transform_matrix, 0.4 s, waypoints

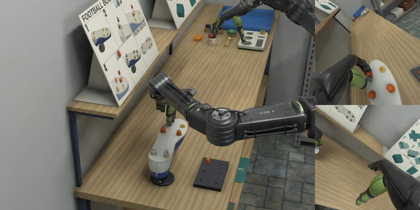R 468 -213 361, 0 0 -100, 100 0 0, 96, tips 15 -12 123, 21 106 124, 4 106 125, -13 107 122, -28 104 102. L 578 116 142, 0 1 -100, -21 98 1, 9, tips 16 -35 124, 23 -59 125, 6 -59 124, -10 -41 57, -22 -41 51. Base. Camera 21 1531 1074, 34 -80 -49, -92 -39 0
right matrix: 0.001 1.000 -0.001 0.468 1.000 -0.001 0.001 -0.213 0.001 -0.001 -1.000 0.361; gripper: 0.096; thumb: 0.015 -0.012 0.123; index: 0.021 0.106 0.124; middle: 0.004 0.106 0.125; ring: -0.013 0.107 0.122; little: -0.028 0.104 0.102
left matrix: -0.978 -0.209 -0.002 0.578 -0.209 0.978 0.012 0.116 -0.001 0.012 -1.000 0.142; gripper: 0.009; thumb: 0.016 -0.035 0.124; index: 0.023 -0.059 0.125; middle: 0.006 -0.059 0.124; ring: -0.010 -0.041 0.057; little: -0.022 -0.041 0.051
base: 0.000 0.000 0.000

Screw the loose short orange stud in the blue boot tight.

right matrix: 0.000 1.000 -0.002 0.469 1.000 0.000 0.001 -0.214 0.001 -0.002 -1.000 0.361
left matrix: -0.997 -0.073 -0.003 0.579 -0.073 0.997 0.001 0.115 0.003 0.002 -1.000 0.141; gripper: 0.000; thumb: 0.015 -0.047 0.120; index: 0.023 -0.055 0.123; middle: 0.006 -0.054 0.122; ring: -0.010 -0.043 0.056; little: -0.022 -0.042 0.050
